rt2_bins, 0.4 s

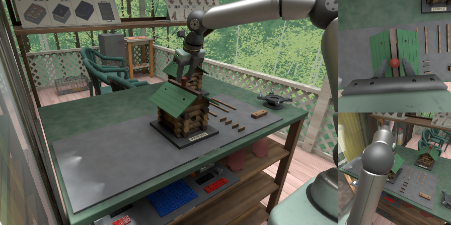R 608 131 245, 31 -1 -95, -1 -100 1, 43. Camera -55 643 504, 75 -50 -44, -55 -83 0

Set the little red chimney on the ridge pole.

0 118 128 155 128 128 128 149
